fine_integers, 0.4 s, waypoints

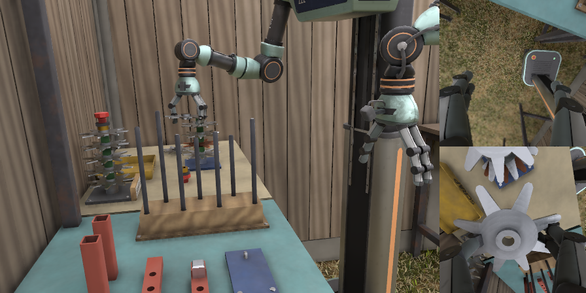R 451 -278 213, 8 5 -100, -77 64 -3, 75, tips 0 -49 145, 12 43 146, -12 43 146. L 204 363 188, 0 0 -100, 0 -100 0, 126, tips 0 75 145, 12 -74 147, -12 -74 147. Base. Camera 755 866 422, -33 -91 -25, -93 36 -5
45059,-27791,21280,-13038,27609,165,7489,0,-4896,14511,1152,4328,14574,-1151,4278,14595,20352,36306,18762,31374,31,-18,12610,0,7514,14545,1151,-7408,14653,-1152,-7407,14654,0,0,0

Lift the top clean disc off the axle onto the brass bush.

47536,-25192,10974,-13370,28091,-43,6014,0,-3389,14482,1151,3070,14536,-1152,3053,14553,20342,36293,18769,31374,30,-22,12610,0,7515,14544,1152,-7410,14652,-1151,-7410,14652,-5,-8,2
